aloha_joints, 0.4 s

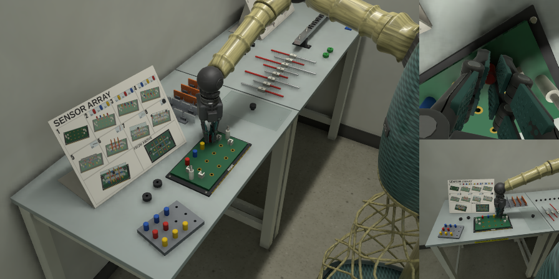R joints 101 43 61 105 92 67 -50, 723 -184 46, 0 0 -100, -94 -34 0, 11. Torso joints 709. Camera 549 1049 1058, 11 -76 -64, -99 -15 1
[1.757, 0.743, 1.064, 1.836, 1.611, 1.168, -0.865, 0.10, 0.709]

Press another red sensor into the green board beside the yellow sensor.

[1.760, 0.744, 1.063, 1.841, 1.605, 1.164, -0.859, 0.21, 0.709]
